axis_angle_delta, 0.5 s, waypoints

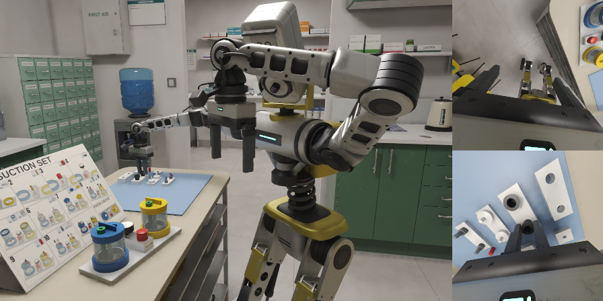R 278 -708 49, 0 0 -100, 49 -87 0, 24. L 360 182 333, 0 0 -100, 0 -100 0, 110. Base. Camera 715 728 520, -51 -82 -25, -85 53 -1

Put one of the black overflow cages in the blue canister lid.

right position: 0.1 0.1 2.5; gripper: 0.0
base: 0.0 0.0 0.0
